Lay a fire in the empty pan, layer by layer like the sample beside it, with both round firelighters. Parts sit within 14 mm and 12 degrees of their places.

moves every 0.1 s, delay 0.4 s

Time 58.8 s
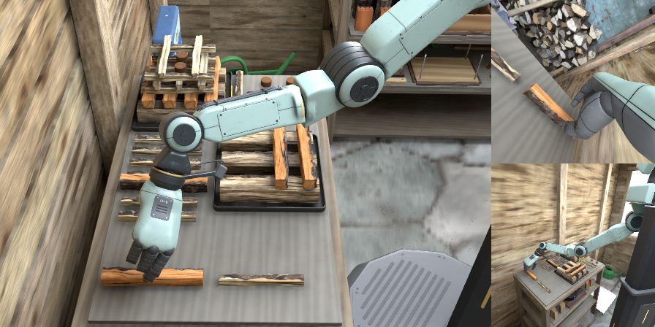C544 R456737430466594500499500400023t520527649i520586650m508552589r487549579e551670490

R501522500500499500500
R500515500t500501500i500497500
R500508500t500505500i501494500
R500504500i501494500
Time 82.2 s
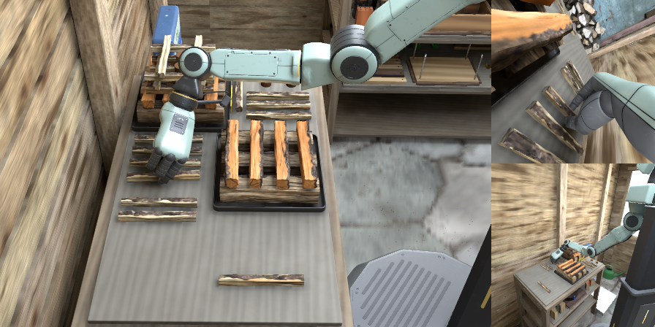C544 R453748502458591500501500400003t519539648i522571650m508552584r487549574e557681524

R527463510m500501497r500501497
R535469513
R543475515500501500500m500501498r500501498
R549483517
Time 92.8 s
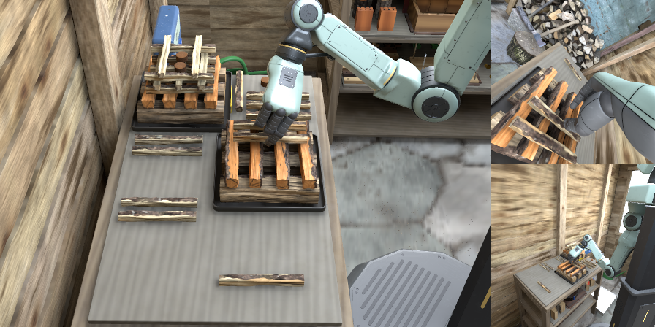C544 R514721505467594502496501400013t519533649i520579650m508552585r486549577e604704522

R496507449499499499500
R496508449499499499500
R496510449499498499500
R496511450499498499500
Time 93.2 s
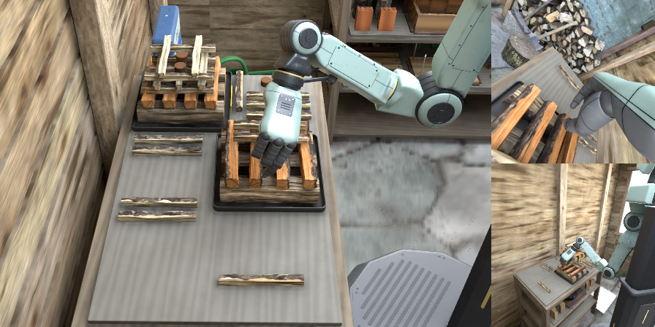C544 R512722483469595501497501400014t519533649i520580650m508552589r486549580e603704517

R496512450499499499500m500500501
R496514450499499499500
R496517452499499499500
R496520454499499499500
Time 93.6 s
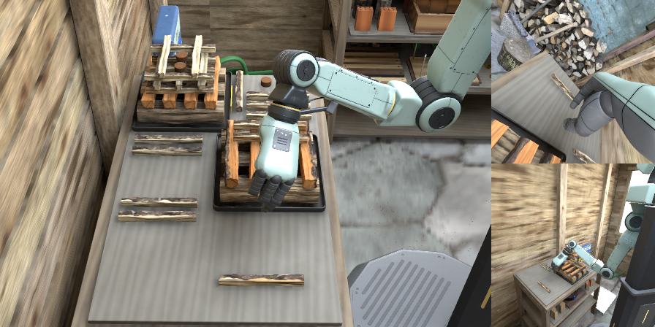C544 R511726460471596501499501400014t519533649i520580650m508552589r486549580e600703512

R497521465
R498520477499499500500
R499514490
R500505498499500500500
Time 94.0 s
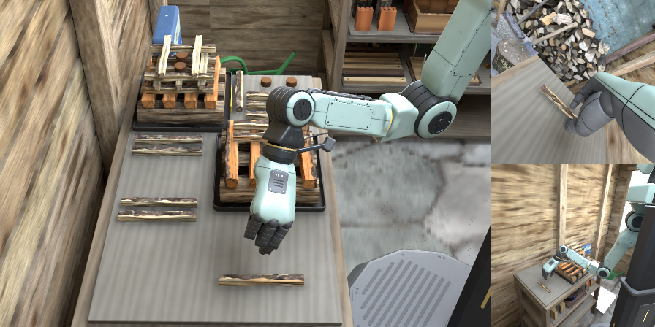C544 R510733439473596501500501400014t519533649i520580650m508552590r486549580e595701505

hold
hold
R499511500
R499520499
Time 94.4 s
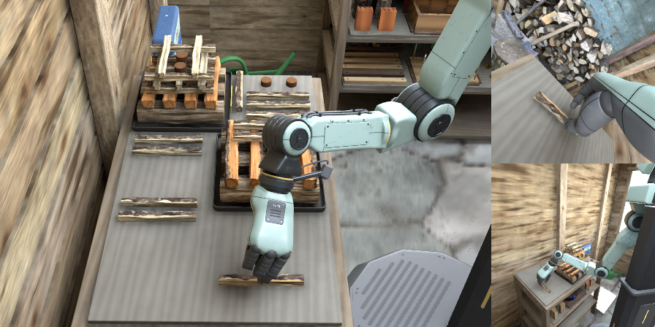C544 R509740430474597500501501400014t519533649i520580650m508552590r486549580e593700501

R500519500
R500513500t500502500i500497500
R500507500t500505500i500494500
R500503500t500505500i500494500
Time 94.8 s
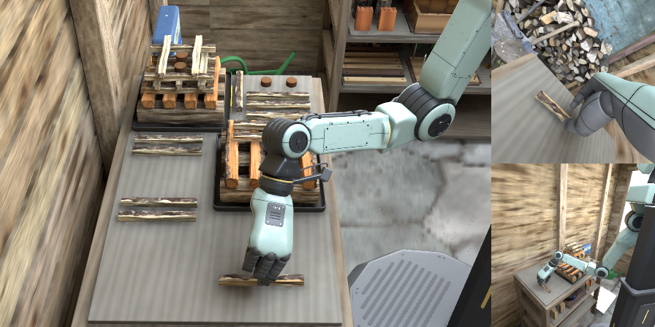C544 R509743430474597500501500400014t519533649i520580650m508552590r486549580e593700501

Rt500505500i501493500
Rt500505500i501493500
Rt500502500i500495500
Rt501504499i501495498m500500499r500500499
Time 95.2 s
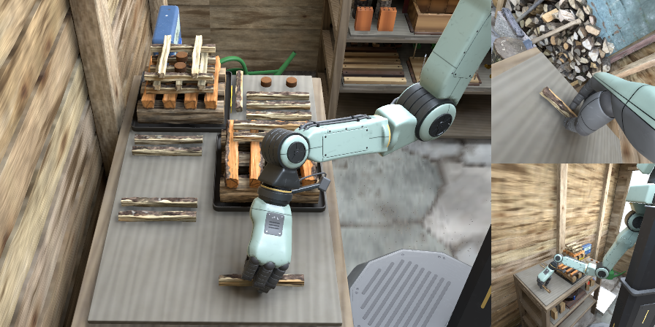C544 R509748430474597500501500400009t519536649i521576651m508552590r486549580e593700501

Rt501509497i502491496m500500497r500500497
Rt501512496i502488495m500499496r500500496
Rm500500496
Rt501512497m500500496r500500497
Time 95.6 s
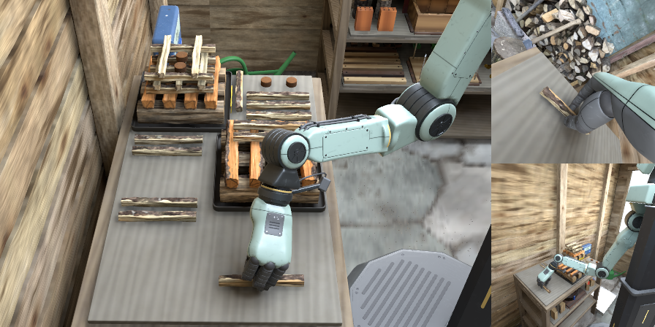C544 R509748430474597500501500400005t519538649i521572651m508552590r486549580e594700501

R501497501m500500496r500500497
R501485503t502512497m500500496r500500497
R500473508500501500500m500500496r500501497
R501468523m500500496r500501497
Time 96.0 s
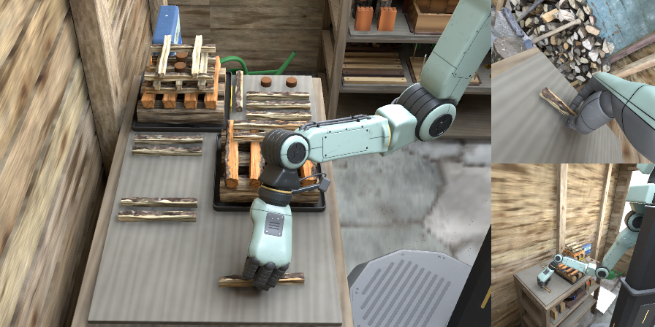C544 R509748430474597500501500400003t519539648i521571650m508552585r486549576e594700501

R504469539500501500500
R504472547500501500500m500500497r500501497
R504475549500501499500
R504477550501501499500m500501498r500501498
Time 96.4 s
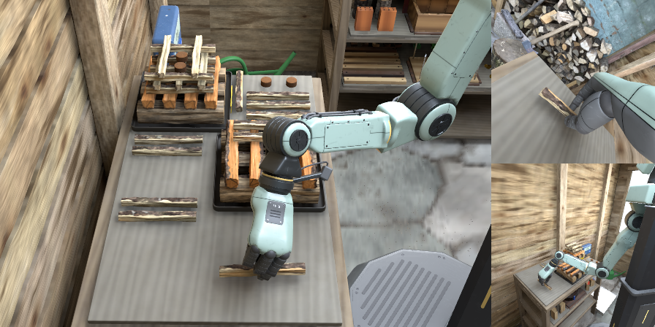C544 R509740433474597500501500400003t519539649i521571650m508552581r486549572e594700502

R504479551501502499500
R504481552
R504482553501501500500
R504485553501501500500
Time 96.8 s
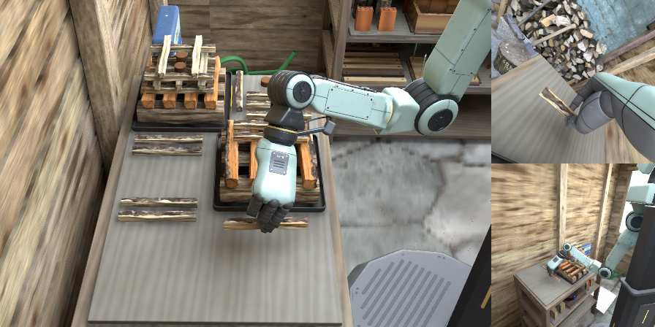C544 R511728453474596499499499400003t519539649i521571650m508552577r486551569e597702508

R504488553501502499500
R504494554
R504501552501501499500
R503512540
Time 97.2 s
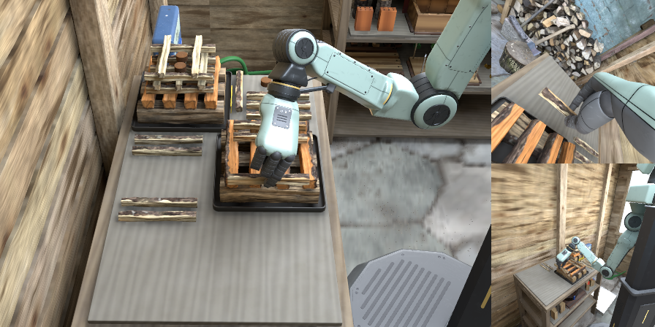C544 R512720476473596500497499400004t519539649i521571650m508553576r486551568e599703514

R501520525501501499500
R500515511
hold
hold
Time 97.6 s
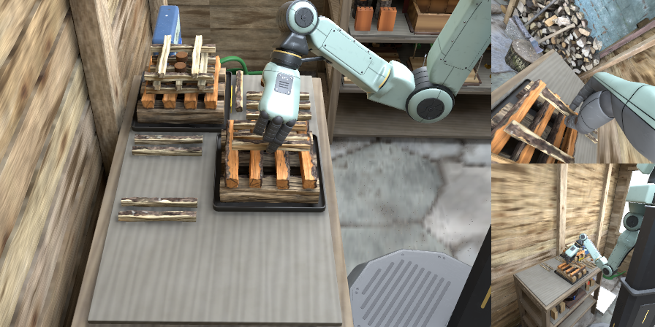C544 R514718498474596500495499400004t519539649i521571650m508553576r486551568e600703520

hold
R500506499
R500511498
R500510498
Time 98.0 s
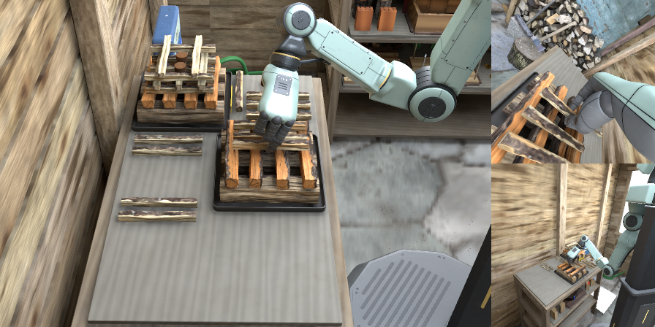C544 R514723502474597501495499400004t519539649i521571650m508553576r486551568e602704521

R500506499t502509498i501492498m500501499r500501499
R500503500t500503499i500497499m500501500r500501500
Rt500499500i500501500m500499500r500499500
R500501500m500499501r500499501
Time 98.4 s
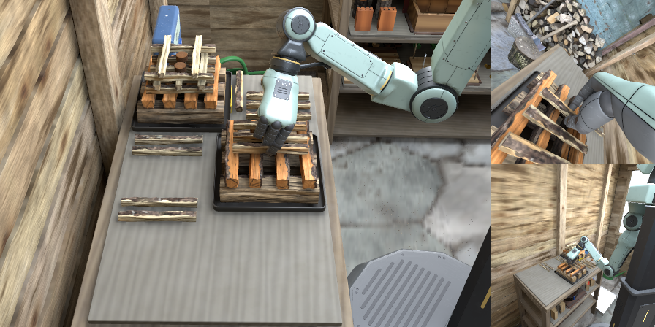C544 R514726502475597501495500400004t519539649i521571650m508553576r486551568e603704521

Rt500499500
Rt500499500i500501500
Rt500497500i499503500
Rt500495500i499504500
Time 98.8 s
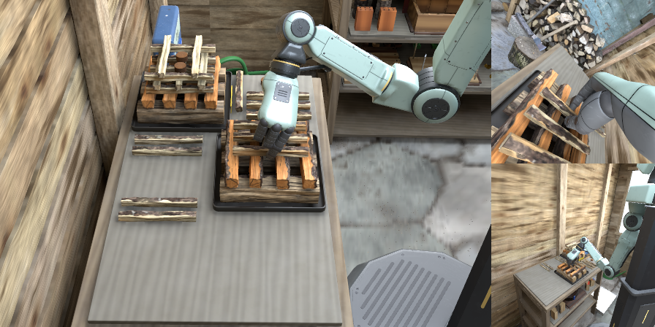C544 R514727502475597501495500400006t519538649i521573650m508553576r486551568e603704521

Rt500497500m500500502r500500501
R500498500t501499500i500502500m500501505r500498506
R498487499m500500504r500499506
R494476497m500497505r500499507
R479479490t500501500m500498505r500499505
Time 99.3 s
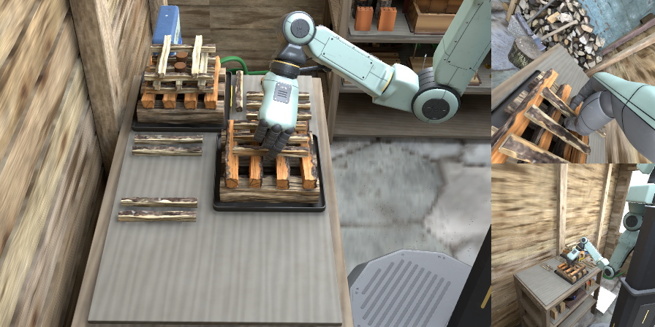C544 R514728502475597501495500400010t519535649i521575650m508553577r486551568e604704521

R463488483500499500500m500499505r500499504
R455497478r500500503
R454503477500499500500m500500503r500500502
R455507478500499501500m500501503
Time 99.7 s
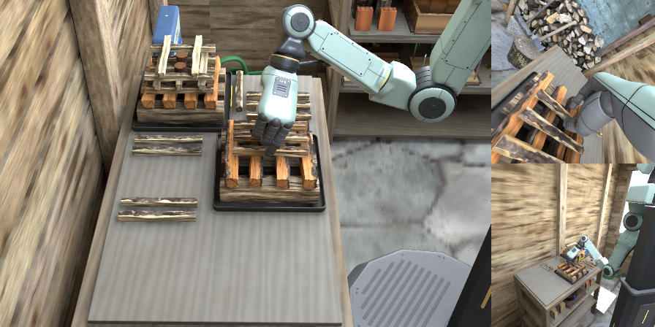C544 R513722501474597501495500400012t520534649i521577650m508552582r486549575e600704521

R456509478500499501500
R456511478500499501500
R456513479500499501500
R458515480499499501500
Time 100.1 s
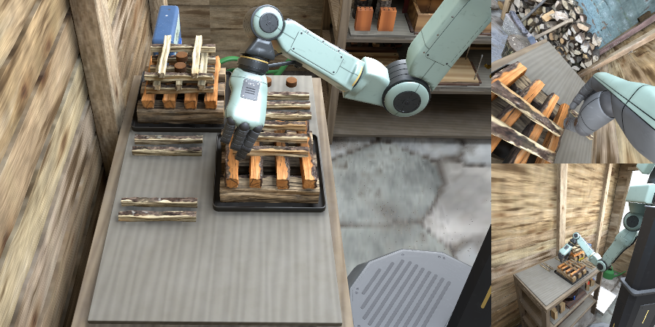C544 R495720492475597501496500400010t520535649i521577650m508551587r486549579e584698519

R461517481499499502500
R466517484500499502500
R471516486
R474517487500499501500
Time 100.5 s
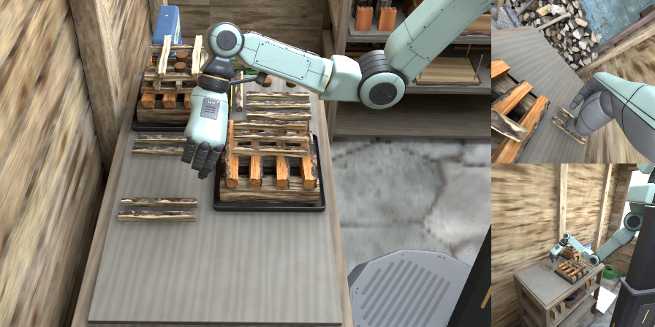C544 R476725482475597501498501400011t520535649i521577650m508552589r486548580e568690516

R478520490
R484521493
R492515496
R497506499
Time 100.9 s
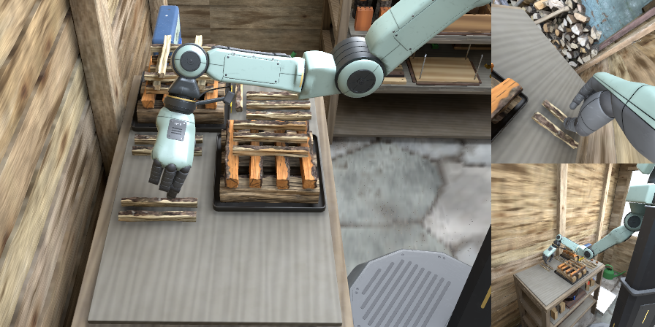C544 R460732475475597501499500400011t519535649i521577650m508552589r486548580e555680512

hold
hold
hold
hold
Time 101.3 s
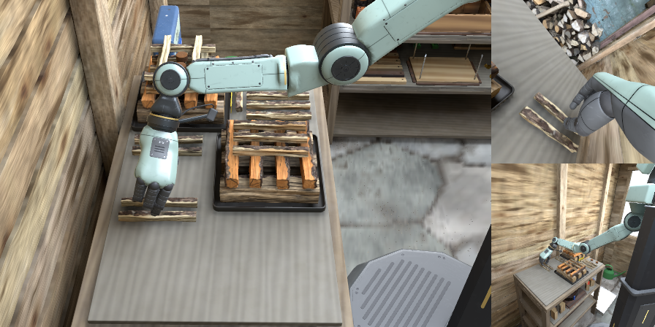C544 R453740471475597500500500400011t519535649i521577650m508552589r486548580e547671510

R501508499
R501515499
R500515499
R499510499
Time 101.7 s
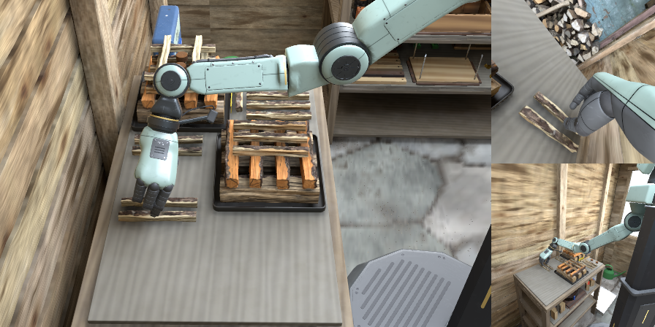C544 R453740471474597500500500400011t519535649i521577650m508552589r486548580e547671510

R500508499
R501507500t500502500i500498500
R501505500t500505500i500494500
R500503500t500505500
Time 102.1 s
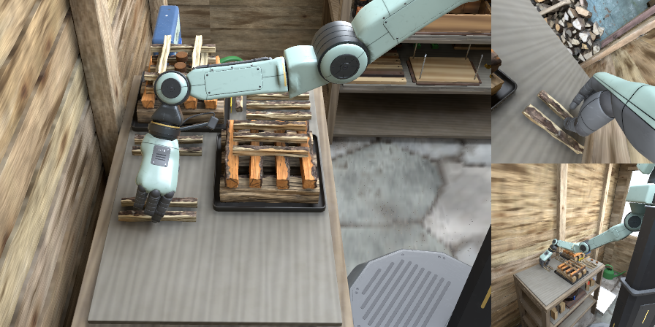C544 R453745471474597500500500400011t519535649i521577650m508552589r486548580e546670510

R500502499t500505500i501494500
Rt500501499i500498499
Rt500505498i501494498m499500499r500500499
Rt501510497i502491497m500500496r500500496
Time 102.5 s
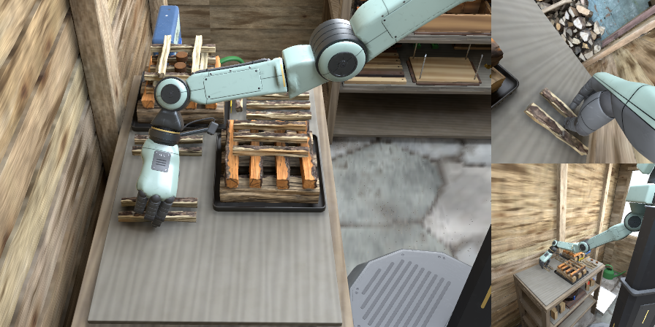C544 R453748470474597500500500400008t520536649i521575650m508552589r486548580e545669509

Rt501512497i502489497
R500500501m500500496r500500496
Rm500500496r500500497
Ri501489496m500500496r500500497
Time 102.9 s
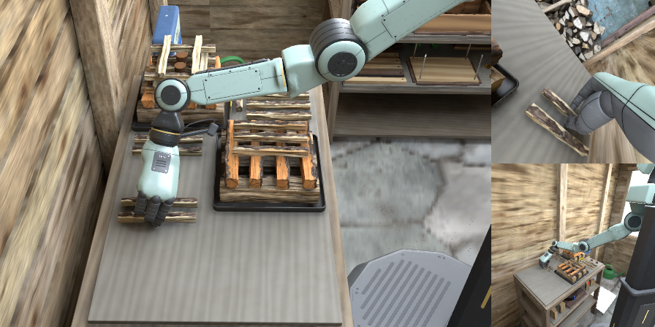C544 R453748470474597500500500400005t520538649i521572650m508552589r486548580e545669509

R500498500m500500496r500501497
R500484500m500500496r500501497
R500468500
R502457501m500500497r500501497
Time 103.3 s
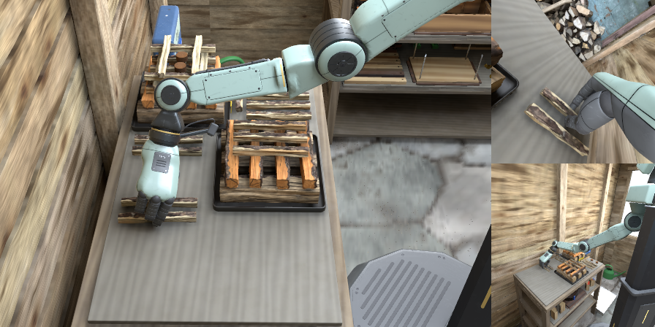C544 R453748470474597500500500400003t520540648i522572650m508552584r486548575e545669509

R505452502
R514463504m500501498r500501497
R524476507
R531484510
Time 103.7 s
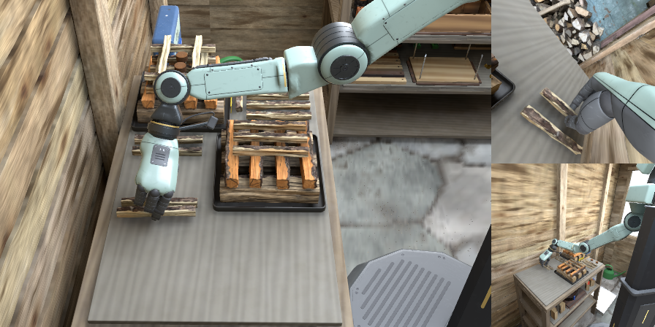C544 R453741470474597500500500400003t519539648i521571650m508553579r486549571e547671510

R537487512
R542490514
R546492516500501499500
R549494517
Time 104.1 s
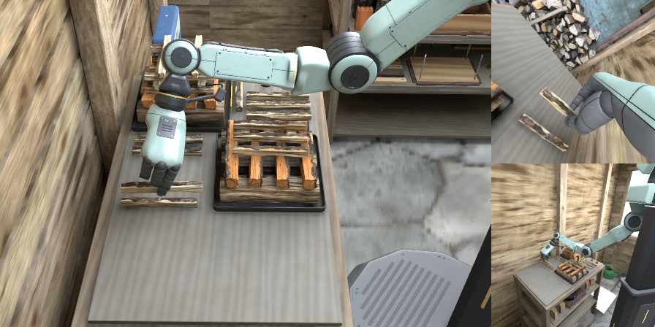C544 R459725472474596500500500400004t519539648i521571650m508553577r486551568e554678511

R551497517
R552499517
R552501517500500499500
R552504517
